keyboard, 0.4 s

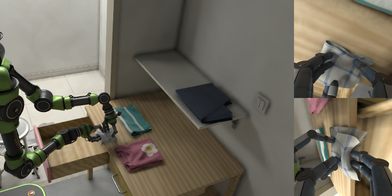R -152 1333 1450, 72 54 43, -47 84 -28, 30, tips 0 -24 145, 12 24 147, -12 23 146. L -97 1335 1477, 0 100 2, 68 2 -74, 43, tips 0 31 146, 12 -30 147, -12 -30 147. Base. Camera 2104, 6 58 81, 99 -10 0

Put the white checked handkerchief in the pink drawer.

R> r3 x6 thumb 0 0 1 middle 0 -2 0
